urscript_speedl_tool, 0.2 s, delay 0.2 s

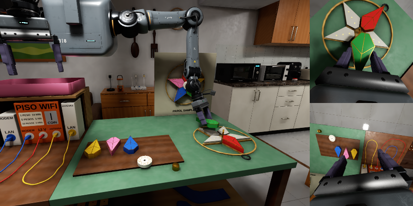R -316 18 408, 6 100 -2, -88 5 -48, 94. L 288 312 758, 35 88 -34, -71 1 -70, 57. Base. Camera 396, 0 27 96, 100 0 0

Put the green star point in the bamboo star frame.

speedl(in_tool([0.000, 0.000, 0.000, 0.00, 0.00, 0.00]), a=5) # right
rq_move(0) # right
speedl(in_tool([-0.011, -0.003, 0.025, 0.02, -0.01, -0.04]), a=5) # left
rq_move(109) # left
set_base([0.000, 0.000, 0.00])
